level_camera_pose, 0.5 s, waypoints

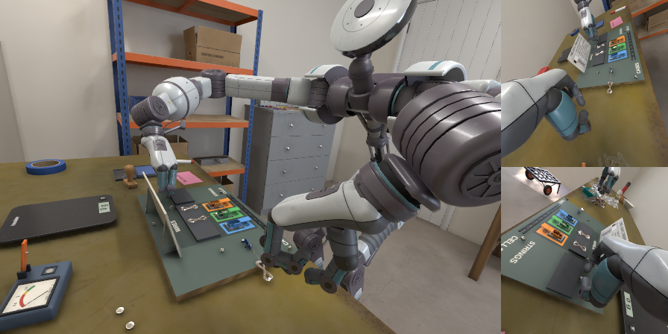R -225 321 665, 0 100 0, 47 0 -88, 3, tips 24 42 133, 27 75 135, 8 54 93. L 90 250 278, 0 100 0, 88 0 -47, 3, tips 24 -42 133, 27 -76 136, 9 -54 93. Base. Camera 357, 3 31 95, 100 -9 0
R444580416500600500547500412003t500500500i500500500m500500500 L523563319500600500588500453003t500500500i500500500m500500500 B500500500

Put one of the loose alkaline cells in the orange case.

R444583416500600500549500413002t500502500i500498500 Li499500500
